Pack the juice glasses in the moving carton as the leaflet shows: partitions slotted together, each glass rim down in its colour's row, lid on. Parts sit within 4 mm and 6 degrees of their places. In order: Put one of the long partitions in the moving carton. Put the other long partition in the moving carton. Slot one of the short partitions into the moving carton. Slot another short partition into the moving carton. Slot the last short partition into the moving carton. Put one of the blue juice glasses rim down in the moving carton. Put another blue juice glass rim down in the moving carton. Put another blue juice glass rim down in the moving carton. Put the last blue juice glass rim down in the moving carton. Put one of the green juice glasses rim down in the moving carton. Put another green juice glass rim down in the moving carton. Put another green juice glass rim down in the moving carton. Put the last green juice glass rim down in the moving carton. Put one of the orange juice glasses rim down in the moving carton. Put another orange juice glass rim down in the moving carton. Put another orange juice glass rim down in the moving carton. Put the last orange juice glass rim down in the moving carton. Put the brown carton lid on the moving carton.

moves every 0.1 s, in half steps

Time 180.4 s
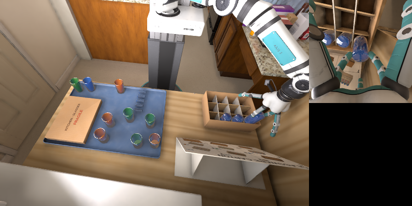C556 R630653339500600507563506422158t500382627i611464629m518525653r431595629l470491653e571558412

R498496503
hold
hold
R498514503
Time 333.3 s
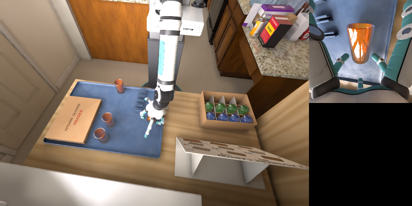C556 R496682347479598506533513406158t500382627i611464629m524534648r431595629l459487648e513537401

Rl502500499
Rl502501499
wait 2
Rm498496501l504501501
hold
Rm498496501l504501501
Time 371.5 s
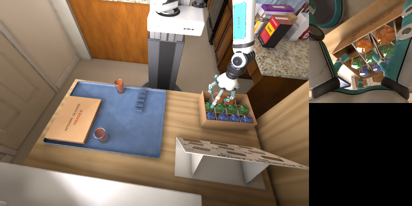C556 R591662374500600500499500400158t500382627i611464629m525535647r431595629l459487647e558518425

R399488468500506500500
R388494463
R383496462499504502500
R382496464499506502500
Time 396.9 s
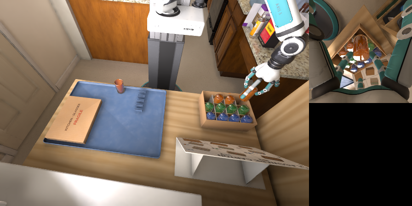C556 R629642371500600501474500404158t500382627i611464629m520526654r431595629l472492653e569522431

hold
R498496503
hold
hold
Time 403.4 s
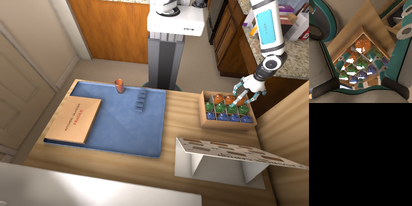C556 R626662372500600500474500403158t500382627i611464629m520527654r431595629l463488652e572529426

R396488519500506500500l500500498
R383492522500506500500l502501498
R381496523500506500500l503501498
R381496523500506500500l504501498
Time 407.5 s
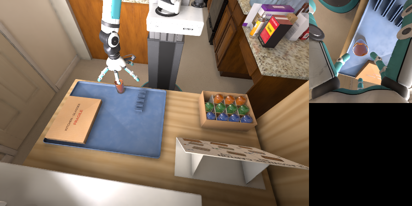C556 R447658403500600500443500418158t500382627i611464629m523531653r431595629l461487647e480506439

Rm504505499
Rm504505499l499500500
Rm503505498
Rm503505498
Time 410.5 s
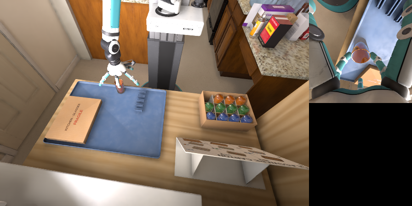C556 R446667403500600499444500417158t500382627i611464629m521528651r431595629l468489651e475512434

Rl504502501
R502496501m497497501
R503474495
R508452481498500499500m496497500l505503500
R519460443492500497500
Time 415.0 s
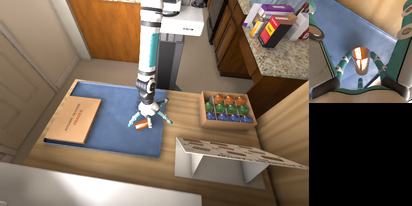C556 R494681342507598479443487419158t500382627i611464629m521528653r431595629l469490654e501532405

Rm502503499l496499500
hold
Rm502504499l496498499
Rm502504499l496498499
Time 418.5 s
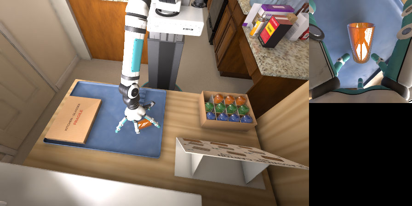C556 R477683336510597479448487416158t500382627i611464629m523532648r431595629l463488647e491538405

Rm498496501l504502501
Rm497497501l504501501
Rm497497501l504501501
Rm497497501l504501501
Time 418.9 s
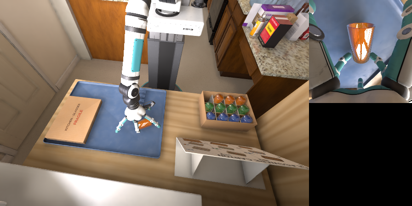C556 R477682336510597479448487416158t500382627i611464629m520528649r431595629l468489648e491538405

Rm497496501l504501501
Rl504501501
Rm498496501l504502501
Rm497496501
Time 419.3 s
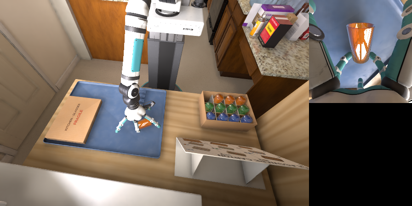C556 R477682336510597479448487416158t500382627i611464629m519526651r431595629l470490650e491538405

Rl504502501
Rl504503501
Rm496497500
R499498502m495497500l504504500
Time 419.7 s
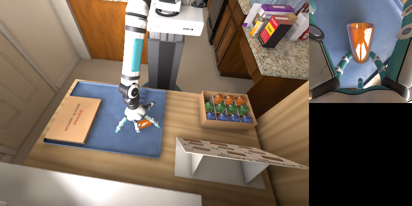C556 R477682336510597479448487416158t500382627i611464629m519526652r431595629l471490652e491538405

R502494501502498501500l505504500
R506488502505498503500
R509478501510500507500
R515468503516500508500
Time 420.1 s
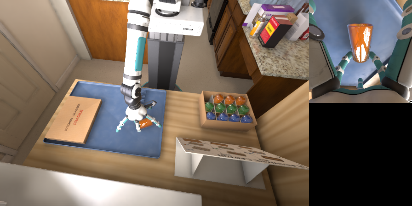C556 R478680336507598483449489415158t500382627i611464629m519526653r431595629l471491653e493537405

R519462503522500510500
R524462507522500510500
R529464510520502509500
R535466516
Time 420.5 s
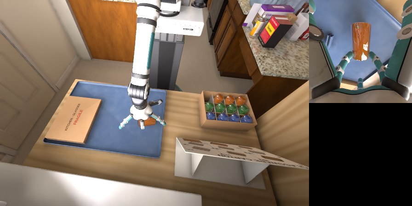C556 R484672338500600499448499414158t500382627i611464629m519527654r431595629l471491653e499534405

R538470519503500502500
R541478521501500503500
R544484520499500504500
R546492521
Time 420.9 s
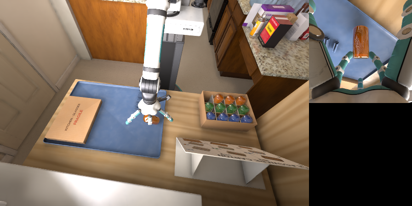C556 R492668341497600499448498414158t500382627i611464629m519527654r431595629l471491653e505527407

R544498520498500503500
R540502520498500503500
R534506518499500502500
R521506512
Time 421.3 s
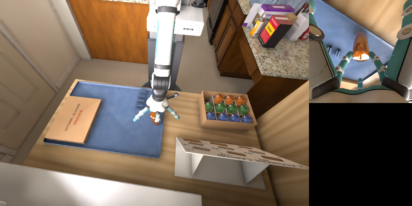C556 R501668345495600498449496414158t500382627i611464629m519527654r431595629l471491653e511525408

R510502507500500500500
R502490504
R501478503500498500500
R507460504500492500500
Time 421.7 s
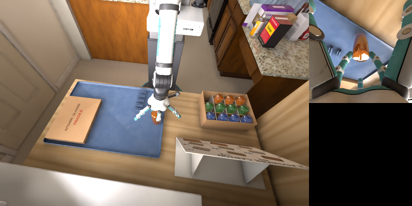C556 R503666346495600498450496414158t500382627i611464629m519526654r431595629l471491653e512523409

R523450513500484500500
R555452525500462500500
R586458537503440499500
R603462543504430501500
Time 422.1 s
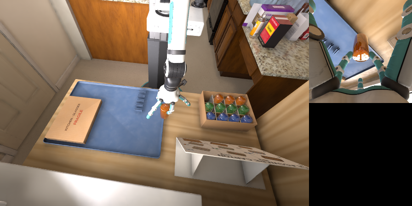C556 R517656351495600497481496402158t500382627i611464629m519527654r431595629l471491653e518514416

R605462545503428499500
R605462545503426499500
R605462545503426499500
R603462543503428499500
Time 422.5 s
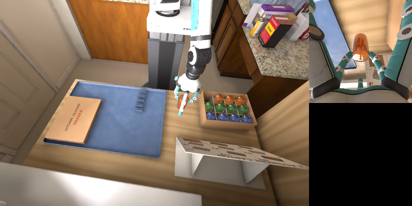C556 R541648361496600497536498407158t500382627i611464629m519527654r431595629l471491653e529507424

R603460543504428498500
R603460543504426498500
R604462546504428498500
R602464545506428499500
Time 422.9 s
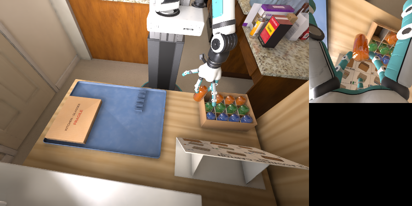C556 R564640370498600498579500439158t500382627i611464629m519527654r431595629l471491653e537502433

R597466542506432499500
R581482533504444498500
R558500525502458497500
R529520515502478497500
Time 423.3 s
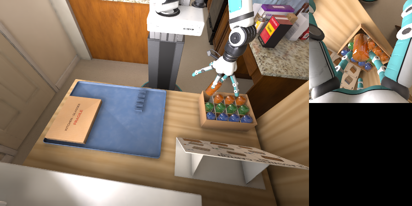C556 R580638376499600500597501474158t500382627i611464629m519527654r431595629l471491653e544501437

R508530506501494498500
R499520502
hold
R498498503
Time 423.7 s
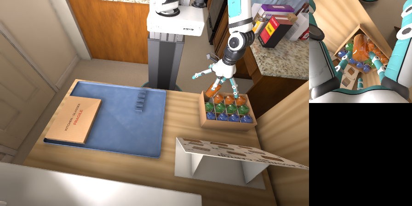C556 R580642376500600500597500474158t500382627i611464629m519527654r431595629l471491653e546503435

hold
hold
hold
R497502493
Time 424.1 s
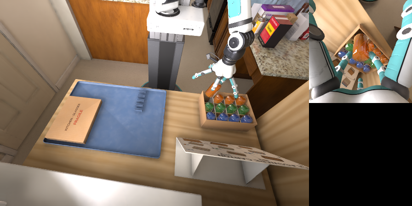C556 R580643376500600500597500474158t500382627i611464629m519527654r431595629l471491653e546503435

R499510487
R498520492
R498526499
R493526507498500499500
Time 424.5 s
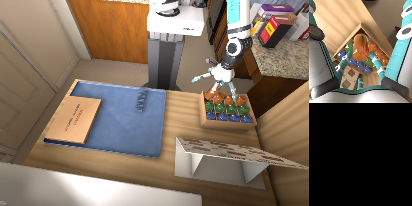C556 R580648375500600500597500474158t500382627i611464629m519527654r431595629l471491653e547506432

R490520510
hold
R498500503
hold
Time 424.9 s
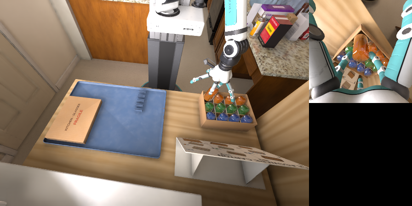C556 R579650375500600500597500474158t500382627i611464629m519527654r431595629l471491653e547507431

hold
hold
R498498503
R499502502500502500500
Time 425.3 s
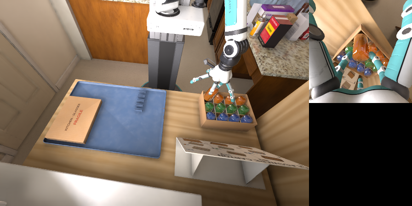C556 R579650376500600500597500474158t500382627i611464629m519527654r431595629l471491653e548507431

R501508503
R501512503
R498508503
hold
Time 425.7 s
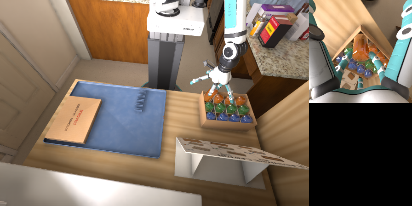C556 R579653376500600500596500474158t500382627i611464629m519527654r431595629l471491653e548509429

hold
hold
R499498502
hold
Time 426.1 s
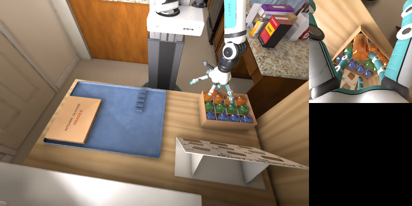C556 R579653376500600500596500474158t500382627i611464629m519527654r431595629l471491653e548509429

hold
hold
R499514502
R497532501501498498500
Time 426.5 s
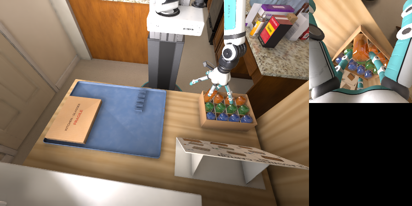C556 R579654376500600500596500474158t500382627i611464629m519527654r431595629l471491653e549509429

R496542502
R498542503
R498540503
R498534503
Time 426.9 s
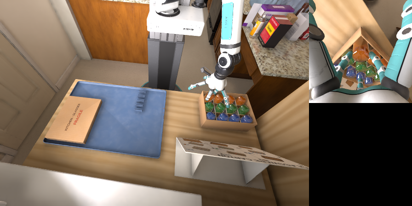C556 R579664376500600501597500474158t500382627i611464629m519527654r431595629l471491653e551515424

R498524503
R499514502
R499506502
R499500502
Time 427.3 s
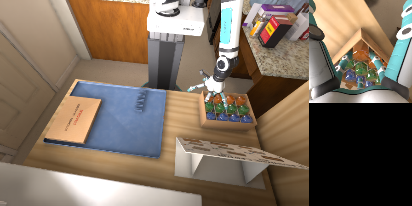C556 R579668376501600501597500474158t500382627i611464629m519527654r431595629l471491653e552518422

hold
hold
Rm497498499l503502499
hold
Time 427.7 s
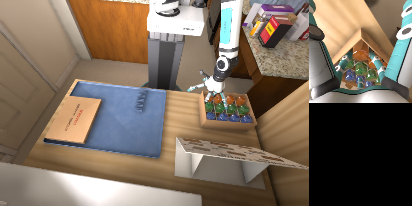C556 R579668376501600501597500474158t500382627i611464629m519527654r431595629l471491653e552518422

hold
Rm501500500l499499500
hold
hold
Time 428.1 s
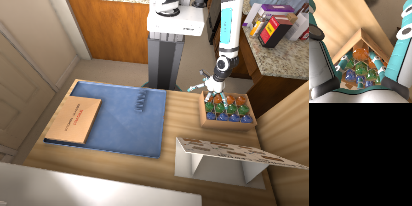C556 R579668376501600501597500474158t500382627i611464629m520527654r431595629l470490654e552518422

hold
Rm500501500
hold
hold
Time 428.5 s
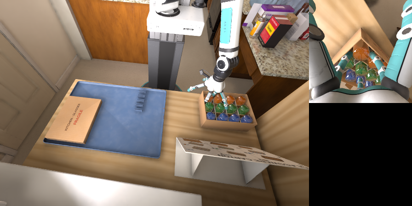C556 R579668376501600501597500474158t500382627i611464629m521528654r431595629l470490654e552518422

hold
hold
R499480502
R499462502
R498458503
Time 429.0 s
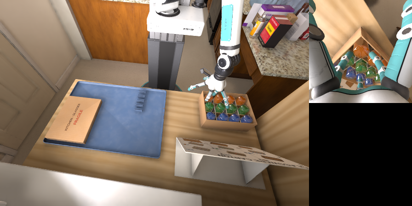C556 R579665375501600500597499474158t500382627i611464629m520528654r431595629l470490654e551515423

R498466503
R499480502
hold
hold
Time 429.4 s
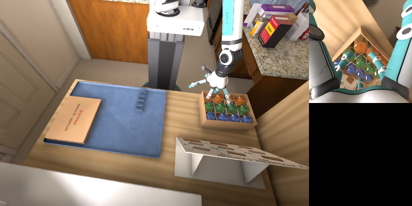C556 R579660376501600500597500474158t500382627i611464629m520528654r431595629l470490654e550513426

Rm504505499r501499500l494498499
R498498503r507491509
Rm510513501r508489509l484495502
Rm510513501r508489509l484495502
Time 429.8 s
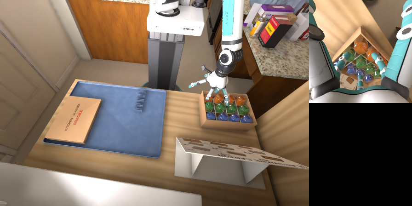C556 R579660376501600501597500474158t500382627i611464629m525534653r436588636l463488653e550513426

Rm510513501r509488508l484495501
Rm510513500r509488507l484495500
Rm510514499r509488507l484495499
Rm509514497r509487505l484495498
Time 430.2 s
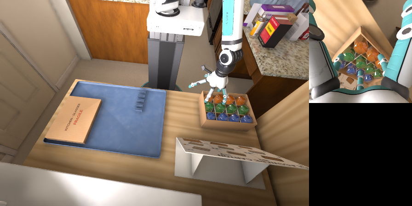C556 R579660376501600501597500474158t500382627i611464629m538552654r447573645l442481655e550513426

Rm509514497r509487505l484495497
Rm509513496r509487504l484495497
Rm510513495r510487503l485495496
Rm508511495r510487502l487496495
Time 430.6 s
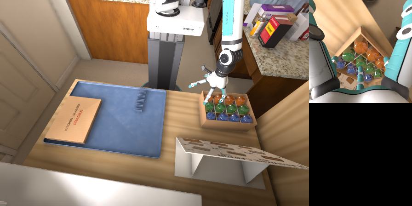C556 R579660376501600501597500474158t500382627i611464629m549568650r458558650l423475651e550513426

R498498503500502500500m507510495r510487501l490497496
R499500504500510500500m506508495r509487500l490497495
R498504506499516502500m505507495r509487500l490497495
R498504506499518502500m505507495r508489499l491497495
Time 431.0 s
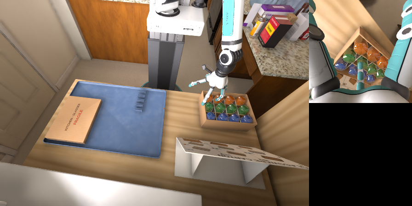C556 R579661376500600500594500467158t500382627i611464629m558580643r471540651l409471645e551513426

R498502506500516500500m506507494r506492498l491497494
Rm506508494r504495498l492497494
Rm505507494r503496498l491497494
Rm505507493r503496497l490497492
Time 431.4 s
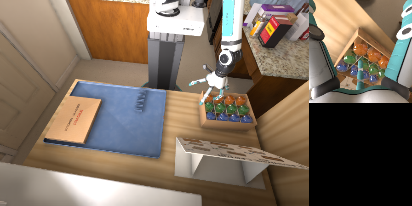C556 R579661377500600501592500462158t500382627i611464629m564588636r476533649l398467638e551513425

Rl490497492
Rm504506494l492497493
Rr501499500l494498495
hold
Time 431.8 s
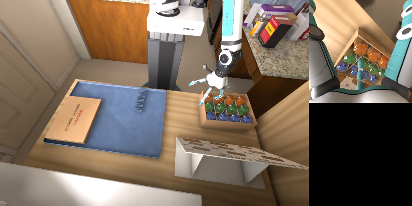C556 R579661377500600500592500462158t500382627i611464629m568595630r478530647l389464630e551513425

hold
R499508504498500499500
R499518504
R499518504
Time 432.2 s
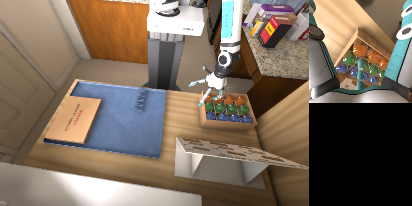C556 R579664377500600500592500462158t500382627i611464629m569595630r479530647l388464629e551514425

R498514503
R498510503
R498506503
R496502507
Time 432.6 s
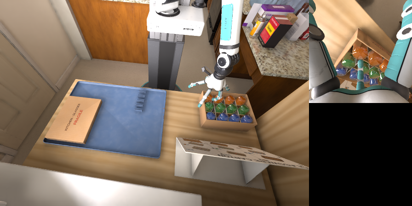C556 R579666377500600500592500462158t500382627i611464629m569595630r479530647l388464629e552516423

R492502512r499500499
R493502510
hold
R499494502
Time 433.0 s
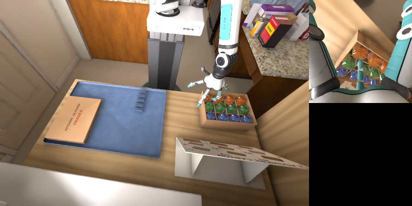C556 R579666378500600500592499462158t500382627i611464629m569595630r478530646l388464629e552516424

R499488502r501499500
R500484500r501498501
R499484497r501499501
hold
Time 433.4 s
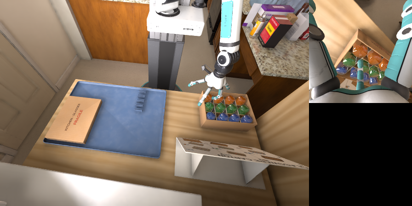C556 R579663378500600500592500462158t500382627i611464629m569595630r479529647l388464629e551514425

R499496502r500501500
hold
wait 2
R499472502
R499448502
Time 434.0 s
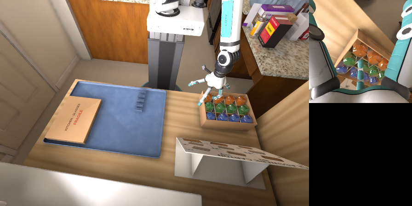C556 R579661378500600500592500462158t500382627i611464629m569595630r479530647l388464629e551513426

R498442503
R498454503
R499474502
hold
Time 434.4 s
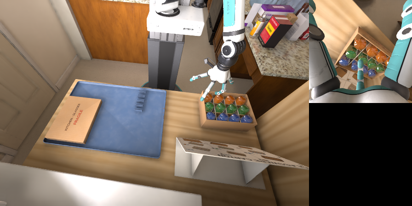C556 R579652378500600500592499462158t500382627i611464629m569595630r479530647l388464629e548507431

hold
R497498501t500501501m500499500r494508500
Rt500513512m493490509r491513503
Rt500522516m492488510r491513502
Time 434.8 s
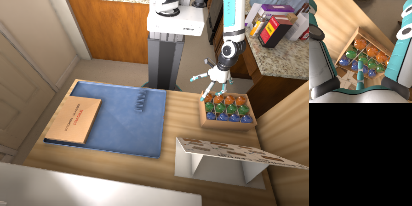C556 R579652378500600500592500462158t500385631i611464629m567592632r474536648l388464629e548507431

Rt500521514m491488510r490513501
Rt500524512m491488508r490513500
Rt500525510m492489507r490513500
Rt500526508m494491504r490513498
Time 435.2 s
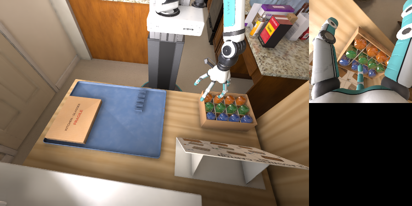C556 R579652378500600500592500462149t500412647i611464629m557579642r463550649l388464629e548507431

Rt500526506m495494503r491512498
Rt500527503m496495502r494508498
Rt500521501m497495501
Rt500513499
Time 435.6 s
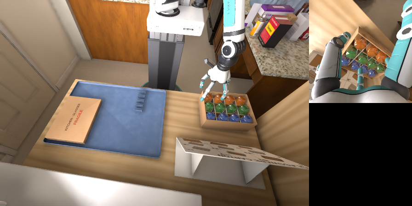C556 R579652378500600500592500462130t500447655i611464629m551571646r454563647l388464629e548507431

Rt500508498m498497500
R493498503498504499500t500507498m497497500
R469498506496520495500t500508497
R439500507494540491500t500509497
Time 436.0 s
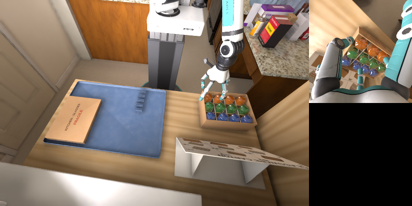C556 R576652378502600499590498456117t500461652i611464629m547565647r453564647l388464629e546506431

R405502508490560486500t500509496
R387504510488572482500t500508496
R398502511490564483500t500505497
R422502508491550489500
